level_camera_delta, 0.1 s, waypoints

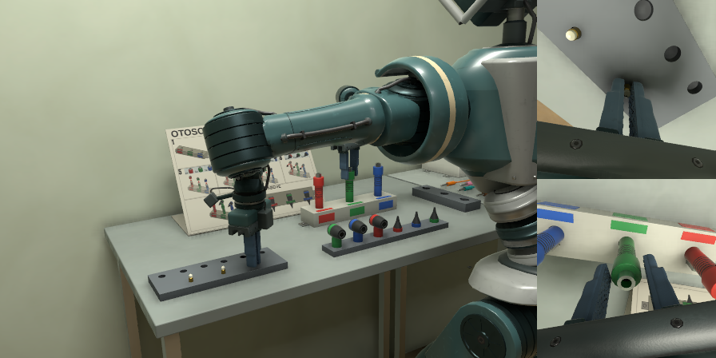R 209 326 1314, 0 100 0, -67 0 -75, 36. L -52 419 964, 0 100 0, 43 -1 90, 8. Base. Camera 1248, -1 24 97, 100 5 0

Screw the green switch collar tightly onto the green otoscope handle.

R500500501500424500500 L501500500500500500497 B500500500
